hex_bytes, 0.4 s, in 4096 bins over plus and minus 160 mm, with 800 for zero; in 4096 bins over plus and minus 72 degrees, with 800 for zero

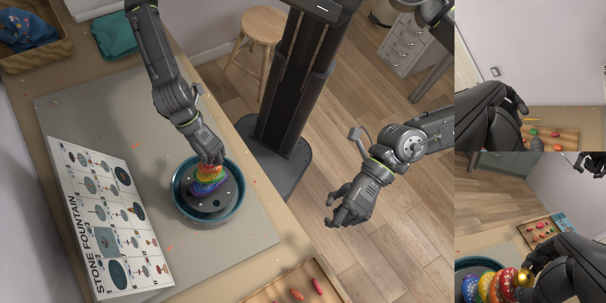R 14 801 421, 0 100 1, 79 1 -61, 20, tips 13 23 104, 20 56 105, 5 54 105, -8 34 53, -17 33 47. L 250 689 237, -50 85 -14, 30 33 90, 20, tips 13 -16 91, 14 -62 91, 5 -37 62, -9 -34 56, -18 -33 50. Base. Camera 1068, 6 88 48, 100 -7 0

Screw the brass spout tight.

8178018087FA803A72F0480F82D7F27FD7EA8028037ED7FD8027FF7E07FC7FA7E87FA7FE801800800800BEF800800800800800800800800800800800800800800800800800800
